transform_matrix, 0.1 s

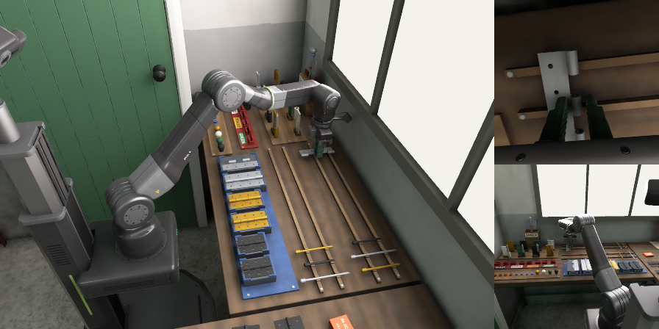R 720 200 18, 0 0 -100, -3 -100 0, 21. Base. Camera 279 -835 881, 13 76 -64, 98 -18 -2
matrix: 1.000 -0.026 -0.003 0.720 -0.026 -1.000 0.001 0.200 -0.003 -0.001 -1.000 0.018; gripper: 0.021
base: 0.000 0.000 0.000

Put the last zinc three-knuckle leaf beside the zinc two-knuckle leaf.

matrix: 1.000 -0.026 -0.003 0.720 -0.026 -1.000 0.003 0.200 -0.003 -0.003 -1.000 0.018; gripper: 0.000
